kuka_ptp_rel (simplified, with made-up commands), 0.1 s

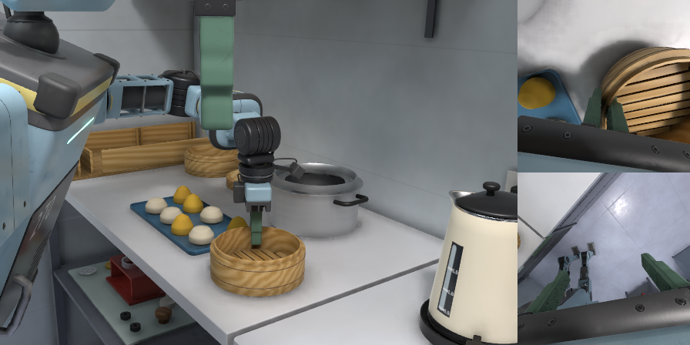R joints 20 125 38 106 -46 106 -144, 342 -362 412, 0 0 -100, 0 -100 0, 110. L joints 110 54 -96 119 83 -83 65, 431 240 43, 0 0 -100, 0 -100 0, 10. Torso joints 430. Base. Camera 336 -792 477, 9 96 -28, 100 -9 2

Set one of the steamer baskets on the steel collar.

L: PTP_REL {A1 1.66, A2 0.65, A3 1.53, A4 -0.10, A5 2.28, A6 -2.01, A7 -0.94}
L: GRIP(0.0)
